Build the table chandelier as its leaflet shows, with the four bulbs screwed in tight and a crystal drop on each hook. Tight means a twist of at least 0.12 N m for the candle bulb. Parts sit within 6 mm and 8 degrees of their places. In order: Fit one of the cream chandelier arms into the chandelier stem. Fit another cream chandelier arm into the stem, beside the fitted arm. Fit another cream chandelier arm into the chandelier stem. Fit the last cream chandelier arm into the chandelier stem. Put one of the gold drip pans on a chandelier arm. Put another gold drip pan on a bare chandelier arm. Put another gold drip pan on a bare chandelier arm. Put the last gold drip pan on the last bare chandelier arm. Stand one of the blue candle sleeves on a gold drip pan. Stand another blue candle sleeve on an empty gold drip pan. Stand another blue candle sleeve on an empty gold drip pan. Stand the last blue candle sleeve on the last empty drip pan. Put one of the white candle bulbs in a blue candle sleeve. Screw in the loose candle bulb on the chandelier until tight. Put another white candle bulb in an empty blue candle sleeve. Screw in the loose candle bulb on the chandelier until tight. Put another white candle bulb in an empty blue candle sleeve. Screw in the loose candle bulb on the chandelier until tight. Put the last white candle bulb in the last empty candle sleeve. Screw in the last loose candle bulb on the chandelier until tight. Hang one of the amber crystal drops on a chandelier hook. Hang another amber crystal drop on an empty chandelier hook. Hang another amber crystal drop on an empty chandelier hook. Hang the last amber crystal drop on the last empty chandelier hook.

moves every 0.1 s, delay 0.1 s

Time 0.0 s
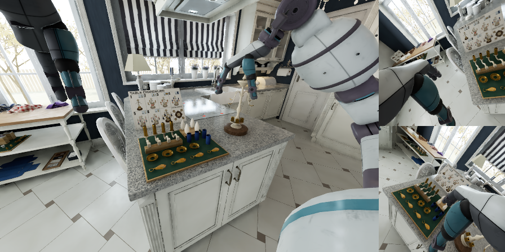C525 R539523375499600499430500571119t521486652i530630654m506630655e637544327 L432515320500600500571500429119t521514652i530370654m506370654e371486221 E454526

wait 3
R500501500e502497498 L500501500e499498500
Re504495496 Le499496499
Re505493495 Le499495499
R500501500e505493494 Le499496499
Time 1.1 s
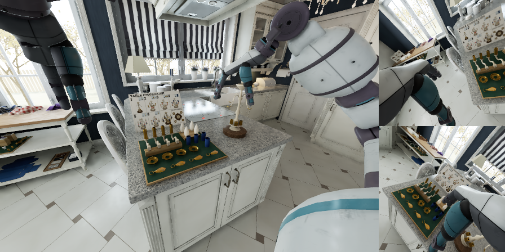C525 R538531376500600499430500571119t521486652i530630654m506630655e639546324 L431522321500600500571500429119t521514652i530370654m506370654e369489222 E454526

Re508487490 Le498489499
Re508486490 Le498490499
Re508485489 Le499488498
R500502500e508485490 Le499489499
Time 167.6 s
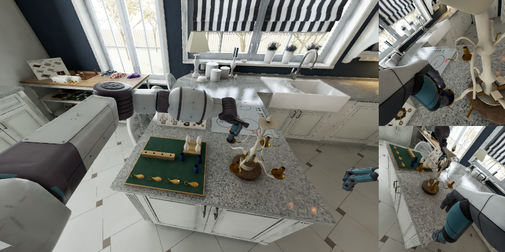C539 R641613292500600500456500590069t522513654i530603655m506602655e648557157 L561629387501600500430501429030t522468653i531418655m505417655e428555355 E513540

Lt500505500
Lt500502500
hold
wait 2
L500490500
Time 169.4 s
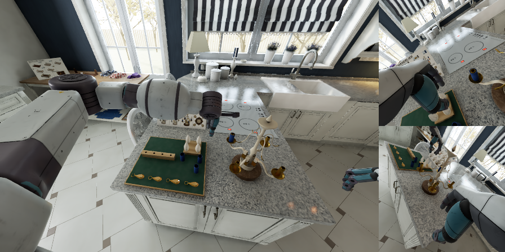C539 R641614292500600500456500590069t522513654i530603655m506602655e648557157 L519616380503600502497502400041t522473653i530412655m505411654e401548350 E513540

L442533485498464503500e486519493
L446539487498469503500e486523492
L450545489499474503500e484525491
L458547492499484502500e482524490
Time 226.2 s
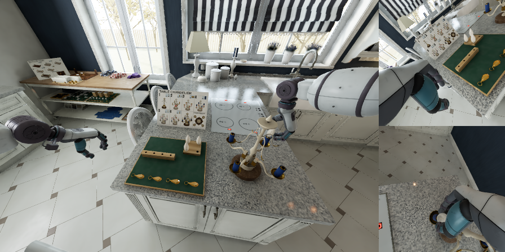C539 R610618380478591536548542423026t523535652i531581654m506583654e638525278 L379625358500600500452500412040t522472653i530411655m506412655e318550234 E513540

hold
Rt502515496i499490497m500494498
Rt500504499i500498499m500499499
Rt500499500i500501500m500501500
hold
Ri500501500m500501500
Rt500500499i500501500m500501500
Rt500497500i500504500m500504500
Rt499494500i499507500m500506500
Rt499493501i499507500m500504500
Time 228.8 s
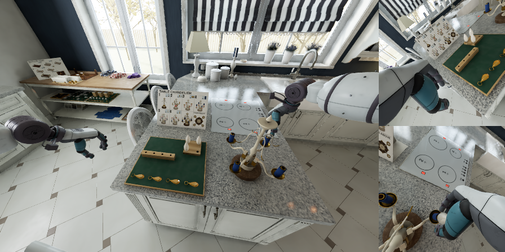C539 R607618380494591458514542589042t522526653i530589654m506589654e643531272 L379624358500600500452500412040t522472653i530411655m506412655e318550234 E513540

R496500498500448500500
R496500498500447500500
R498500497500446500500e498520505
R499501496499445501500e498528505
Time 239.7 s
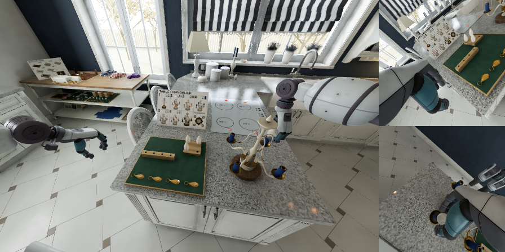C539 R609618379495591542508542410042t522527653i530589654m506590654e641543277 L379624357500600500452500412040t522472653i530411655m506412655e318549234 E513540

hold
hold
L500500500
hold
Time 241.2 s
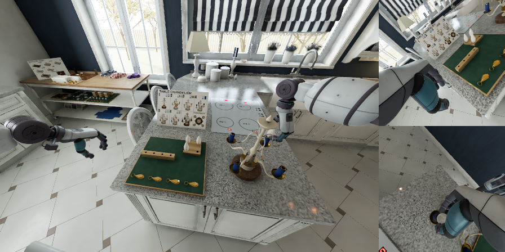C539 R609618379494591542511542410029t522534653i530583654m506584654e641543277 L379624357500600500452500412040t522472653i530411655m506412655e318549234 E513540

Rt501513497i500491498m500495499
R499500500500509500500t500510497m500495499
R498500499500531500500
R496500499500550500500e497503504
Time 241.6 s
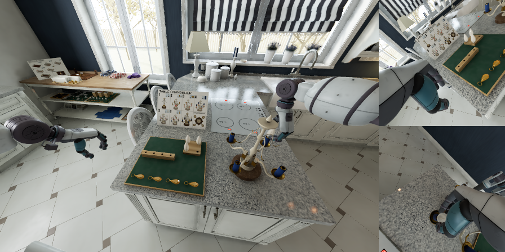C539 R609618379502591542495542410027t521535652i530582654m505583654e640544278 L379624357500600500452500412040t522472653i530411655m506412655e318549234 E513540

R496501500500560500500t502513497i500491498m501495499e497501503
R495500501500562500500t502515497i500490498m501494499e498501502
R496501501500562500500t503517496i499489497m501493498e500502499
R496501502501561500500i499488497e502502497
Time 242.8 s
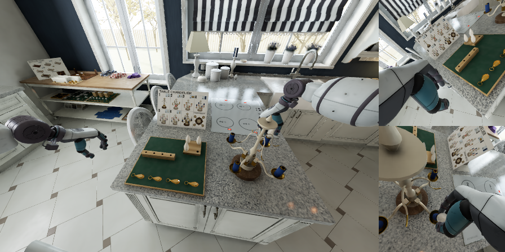C539 R607619380524590465448543574026t522536653i530582654m506583654e642542274 L379625358500600500452500412040t522472653i530411655m506412655e318550234 E513540

R504500503501553500500e506493492
R504500502501553499500e505493492
R504500502501553499500e504493493
R505500501501553499500e502494495
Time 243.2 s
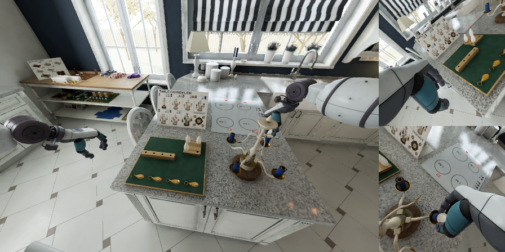C539 R608619380494590458513543589026t522536653i530582654m506583654e644539271 L379624357500600500452500412040t522472653i530411655m506412655e318549234 E513540

R505500500501554500500e501494497
R505500499501555499500e500494498
R504501498500555499500e499496501
R503500498500556499500e498497504
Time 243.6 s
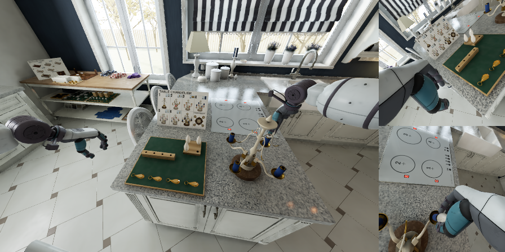C539 R608619381464590478576543548026t522536653i530582654m506583654e644538271 L379625358500600500452500412040t522472653i530411655m506412655e318550234 E513540

R503501498500557500500
R502500497500552500500e496498507
R501500497499545499500
R500500497499541499500
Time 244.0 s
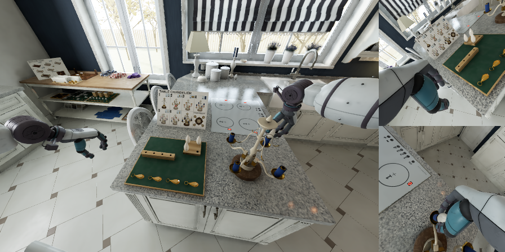C539 R609619381457590504590543494026t519536652i530581654m506583654e643537272 L379624358500600500452500412040t522472653i530411655m506412655e318550234 E513540

R500500497499540500500t507517495e495500508
R499500497499540500500
R498500497499539500500
R497501497499540501500e495501508
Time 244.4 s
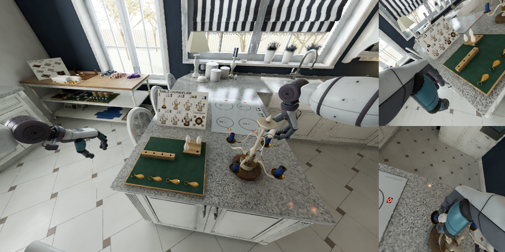C539 R610619380466591525574542447021t524538652i530576653m506584654e642537274 L379625358500600500452500412040t522472653i530411655m506412655e318550234 E513540

R496501497499539501500i499495498m500491497
R496501498499527501500t500514496m500490497
R495501499500512501500t497513496i500497499m500492498
R496501499500503501500i500497500m500493499
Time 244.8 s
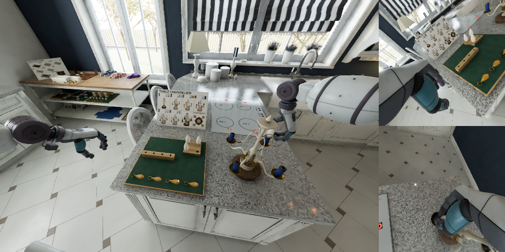C539 R610619380478591536548542423010t527545650i529570651m506582653e641538276 L379624357500600500452500412040t522472653i530411655m506412655e318549234 E513540

Rt496510497
Ri500498500m500492499
Rt496509498i500499500
Rt496507498i500501500m500494498
Rt495496500i500510502m500501499
Rt495485502i500519503m500508500
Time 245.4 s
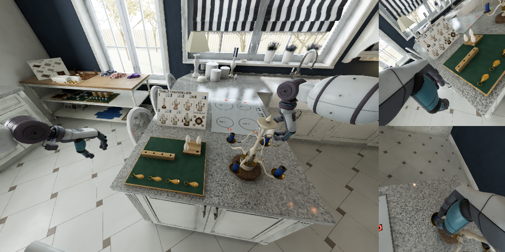C539 R610619380478591536548542423010t527544651i529569651m506581654e641538276 L379624358500600500452500412040t522472653i530411655m506412655e318549234 E513540

Rt495481502i500520503m500510501
Rt494481502m500509501
Rm500504500
Rt499497500m500501500
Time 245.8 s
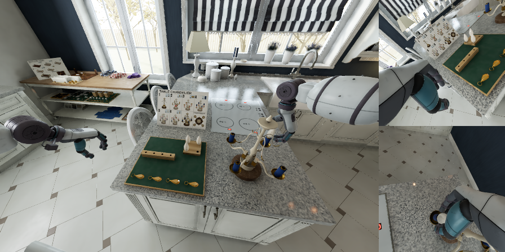C539 R610619380478591536548542423045t522525653i529590655m506591654e641538276 L379624358500600500452500412040t522472653i530411655m506412655e318549234 E513540

Rt500501500
hold
hold
Rt500501500
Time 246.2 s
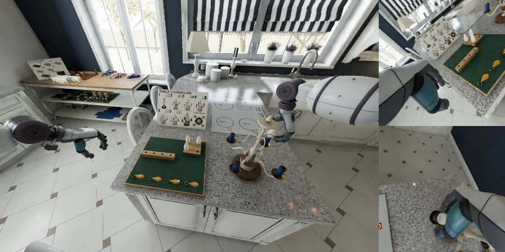C539 R609619380478591536548542423046t521524653i529591655m506591654e641538276 L379624358500600500452500412040t522472653i530411655m506412655e318549234 E513540

hold
hold
R500490500
R500479500e500488499
R500471501
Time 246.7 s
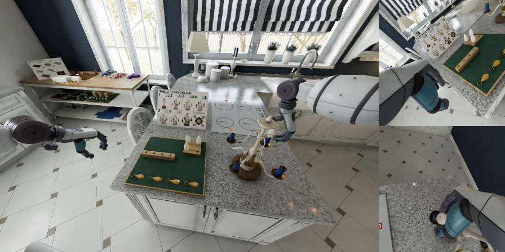C539 R609615380477591536548542423046t521525653i529591655m506591654e641536275 L379624357500600500452500412040t522472653i530411655m506412655e318549234 E513540

R499472500
R497471501499498500500
R495469502499496499500
R488472505498493499500
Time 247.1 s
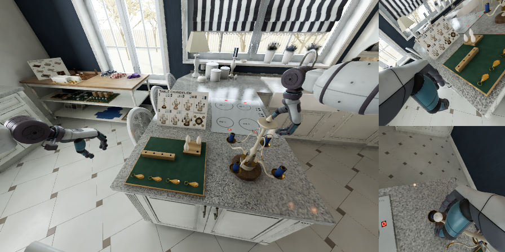C539 R608601380477591534551541425046t521525653i529591655m506591654e640531276 L379624357500600500452500412040t522472653i530411655m506412655e318549234 E513540

R478476508498491498500e487485514
R464482513497488498500e479486524
R453488516496485497500e473488531
R443498519495480496500e466493538
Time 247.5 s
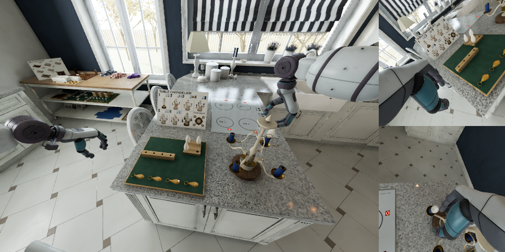C539 R596595385474593527563537432046t521525653i529591655m506591654e633526285 L379624358500600500452500412040t522472653i530411655m506412655e318550234 E513540

R437504520494477494500e460495541
R435509520495474494500e455497542
R435517519495472493500e454501540
R436524517496471493500e454504536
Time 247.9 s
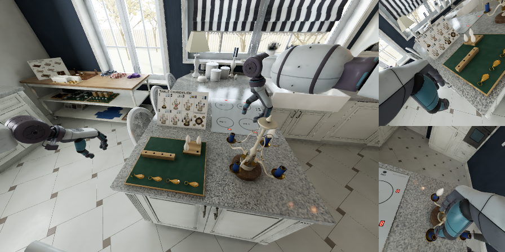C539 R570599392476596510586526456046t521525653i529591655m506591654e616525301 L379625358500600500452500412040t522472653i530411655m506412655e318550234 E513540

R437529515497471493500e455507533
R440532513499471492500e457508528
R442537511501471492500e459511525
R443540510502471493500e461513522
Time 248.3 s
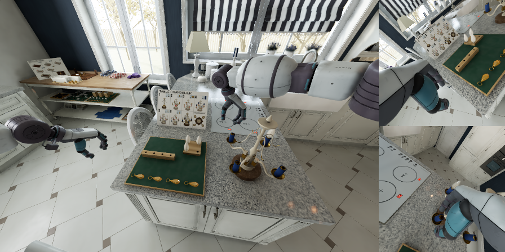C539 R546612398485599498599515494046t521525653i529591655m506591654e598528314 L379625358500600500452500412040t522472653i530411655m506412655e318550234 E513540

R444542509503472493500e462515520
R446544508504475494500e462518519
R448546506504477494500e462520516
R454543506504481495500e465520513
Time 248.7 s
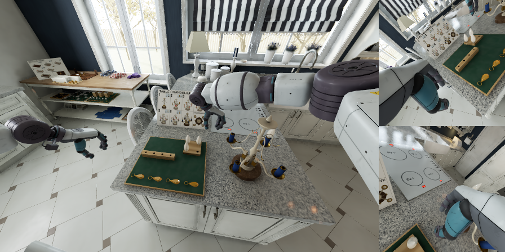C539 R525629401495600497595505530046t521525653i529591655m506591654e582535323 L379625358500600500452500412040t522472653i530411655m506412655e318549234 E513540

R460538505503484497500e468519511
R470533503502489498500
R479525502502493499500
R490514502502497500500
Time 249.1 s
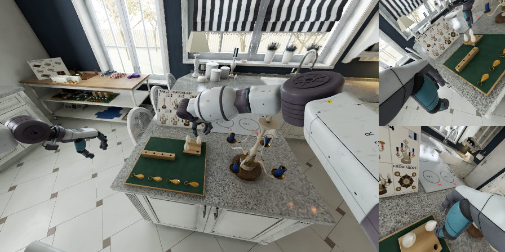C539 R511642403500600499589500546046t521525653i529591655m506591654e571542327 L379625358500600500452500412040t522472653i530411655m506412655e318550234 E513540

hold
hold
hold
R500501499
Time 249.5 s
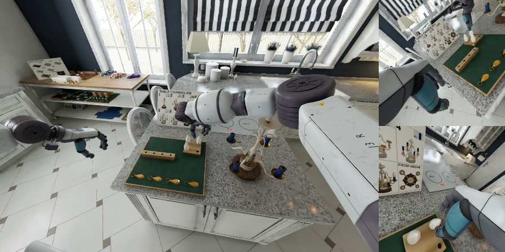C539 R511644404500600500588500547046t521525653i529591655m506591654e570543327 L379624358500600500452500412040t522472653i530411655m506412655e318550234 E513540

hold
hold
hold
R500509501
R500518502
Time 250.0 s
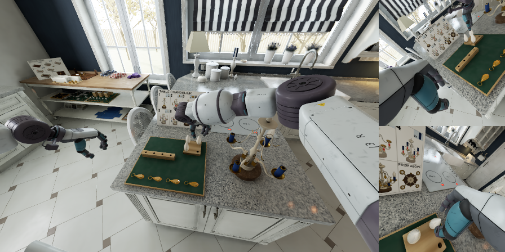C539 R511644404500600500588500547046t521525653i529591655m506591654e570544327 L379625358500600500452500412040t522472653i530411655m506412655e318550234 E513540

R500525501
R500522501e494511501
R500522500e494510501
R499519500
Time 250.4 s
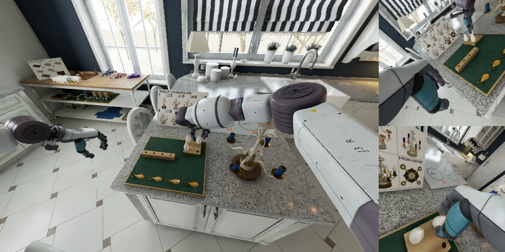C539 R511654404500600500588500547046t521525653i529591655m506591654e568549327 L379625358500600500452500412040t522472653i530411655m506412655e318550234 E513540

R500514499
hold
hold
R500500500
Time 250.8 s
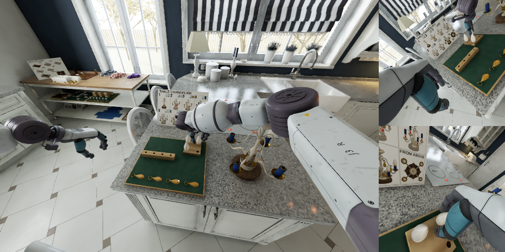C539 R511657404500600500588500547046t521525653i529591655m506591654e568551327 L379624358500600500452500412040t522472653i530411655m506412655e318550234 E513540

hold
Rt500504500i500496500m500497500
Rt500507500i500493500m500493500
Rt500510500i500490500m500490500
Rt500510500i500494500m500489500
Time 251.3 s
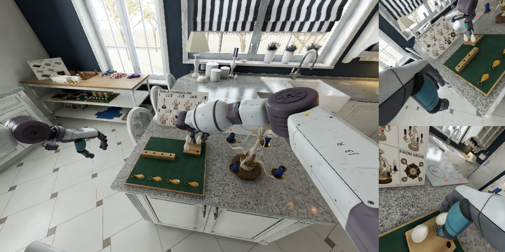C539 R511657404500600500588500547036t521529653i529586655m506587654e568551327 L379625358500600500452500412040t522472653i530411655m506412655e318550234 E513540

Rt500504500i500494500m500495500
Rt500500499i500498500m500501500
Rt501509497i500493498m500498499
Rt502520494i500488496m500495498
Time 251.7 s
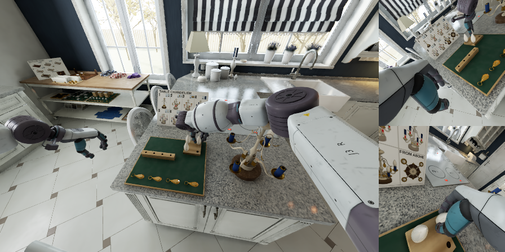C539 R511657404500600500588500547028t521533653i529581655m506582655e568551327 L379625358500600500452500412040t522472653i530411655m506412655e318550234 E513540

Ri500487496m500494498
Rm500494498
R500497500
R500493500
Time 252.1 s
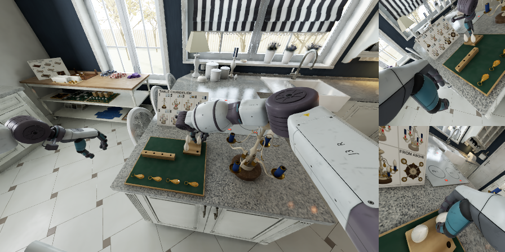C539 R511657404500600500588500547024t521535653i530580654m506580654e568551327 L379625358500600500452500412040t522472653i530411655m506412655e318550234 E513540

R500486500
R500481500
R500482500
R500490500
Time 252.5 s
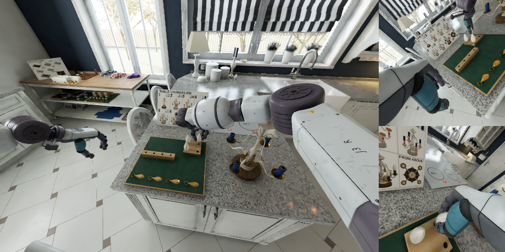C539 R511651404500600500588500547024t522535653i530580654m506580654e569548327 L379624358500600500452500412040t522472653i530411655m506412655e318550234 E513540

R500497500
hold
hold
R504493493500497500500e509489498
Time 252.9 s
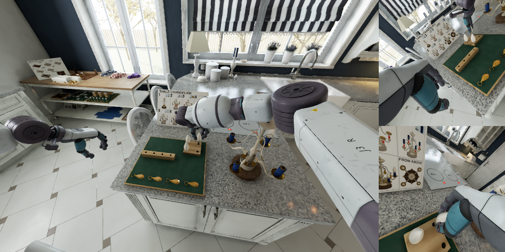C539 R511650404500600500588500547024t521535653i530580654m506580654e570547327 L379625358500600500452500412040t522472653i530411655m506412655e318550234 E513540

R509485484500494500500e521480495
R516474473500488500500t502519495i500487496e536470489
R521470463500483500500t502521494i500485495m501493497e547466483
R527465456499477500500t502524493i499484495m501492497e558460475
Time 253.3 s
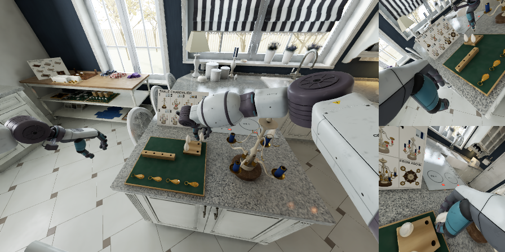C539 R517640392501600501578499563024t522536653i530580654m506580654e582537323 L379625358500600500452500412040t522472653i530411655m506412655e318550234 E513540

R530464451498472499500t502525493i499483495e565459468
R532462449498468499500t502525492e569459459
R533462447498465500500e571461450
R534461448497463500500e573464439
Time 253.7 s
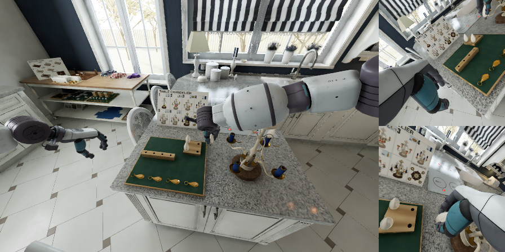C539 R528626374502600500548499588023t521536653i530580655m506580654e608520306 L379624358500600500452500412040t522472653i530411655m506412655e318550234 E513540

R536464447497461500500e573471430
R537464450498461501500t502523493i499484495e570477421
R538468451498462502500e565483415
R537470455499466502500
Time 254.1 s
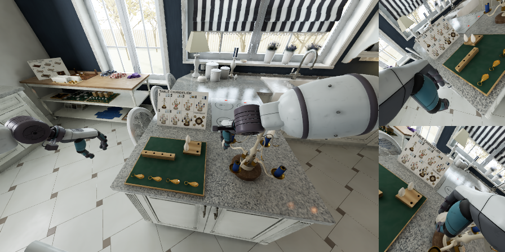C539 R544611351503600499490501599023t521536653i529580655m506580654e635510276 L379624358500600500452500412040t522472653i530411655m506412655e318550234 E513540

R537474458499469502500
R536478463499472502500
R536481469499475502500t502522493e528499429
R535485473499478501500e523506437
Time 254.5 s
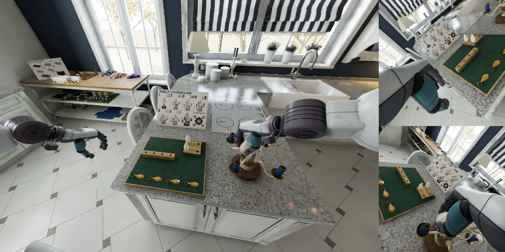C539 R556603338501600500458500591023t521536653i529580655m506580654e650510244 L379624358500600500452500412040t522472653i530411655m506412655e318550234 E513540

R537488476499480501500e523527441
R542493479499481501500e524547442
R549499484499483501500e520554447
R556506492499487500500e512544458
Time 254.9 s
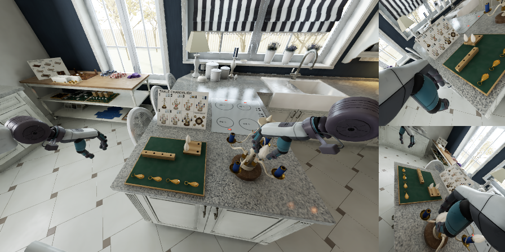C539 R572599329500600501435499576023t521536653i529580655m506580654e659525220 L379624358500600500452500412040t522472653i530411655m506412655e318550234 E513540

R557515499498491500500
R554520508499495500500e503524483
R549524513
R538524513
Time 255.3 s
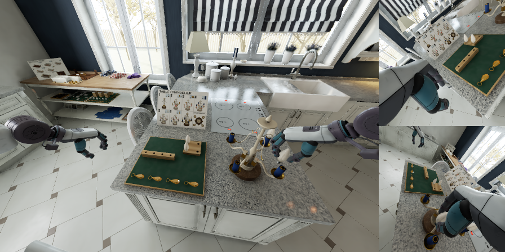C539 R593607330499600500429499570023t521536653i529580655m506580654e660536211 L379625358500600500452500412040t522472653i530411655m506412655e318550234 E513540

R526519511
R513511506
R505504502
Rt502520494i500486495m500493497
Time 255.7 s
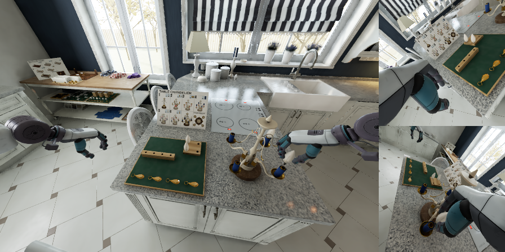C539 R600612333500600500429500570023t521536653i529580655m506580654e660537212 L379624358500600500452500412040t522472653i530411655m506412655e318550234 E513540

Rt502515496i500489496m500495498
hold
Rt502516496i500488497
Rt501517495
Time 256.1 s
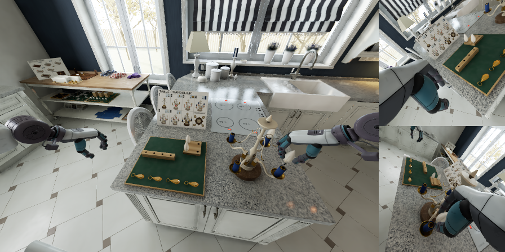C539 R601612333500600500429500570024t522535653i530580654m506580654e660537212 L379625358500600500452500412040t522472653i530411655m506412655e318550234 E513540

hold
hold
R499503494501500500500
R499507489502500500500
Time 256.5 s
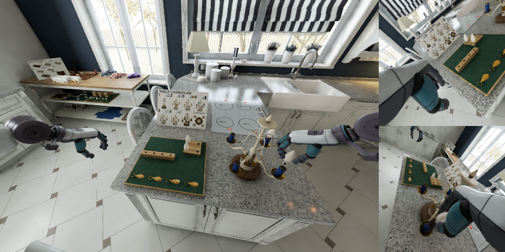C539 R600612332500600501429500570024t522536653i530580655m506580654e661537211 L379625358500600500452500412040t522472653i530411655m506412655e318550234 E513540

R499510489502500500500
R500509495
R500509499
R500508501
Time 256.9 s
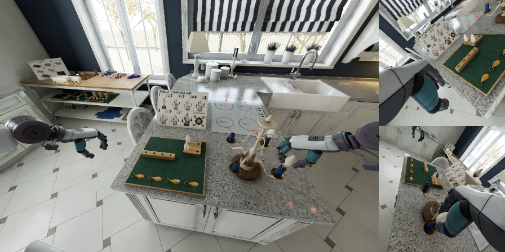C539 R600616329500600503429498570024t522536653i530580655m506580654e661539209 L379624358500600500452500412040t522472653i530411655m506412655e318550234 E513540

R499505501
hold
hold
Ri499488496
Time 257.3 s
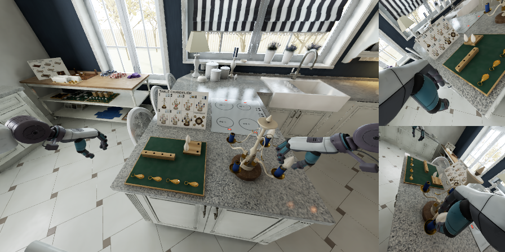C539 R600617329500600502429498570024t522535653i530579655m506580654e661540209 L379625358500600500452500412040t522472653i530411655m506412655e318550234 E513540

hold
R500501500
R500503500
R500504500500506500500
R500503500500518500500t502519495i500488496m500494498
R500503500500527500500t503522494i500486496
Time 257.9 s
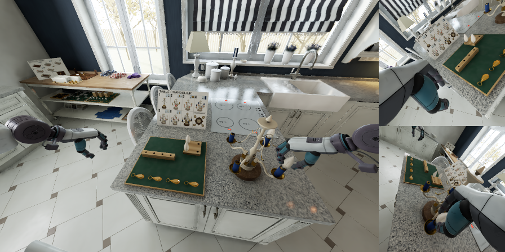C539 R600618330500600502433498574024t521535653i530579654m506580654e661540207 L379625358500600500452500412040t522472653i530411655m506412655e318550234 E513540

R500503501501531500500t503525492i499485495m501493497
R500502501501532500500t503526492i499484495
R499502501500532500500
R499502501500532499500
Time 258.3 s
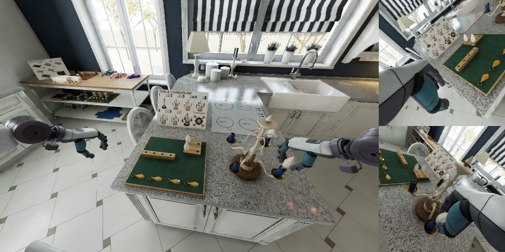C539 R600618330501600502469498595023t521535653i530579654m506580654e661542204 L379625358500600500452500412040t522472653i530411655m506412655e318550234 E513540

R499502502501534499500
R500502502501537499500
R500501502501539500500
R500502502500543499500
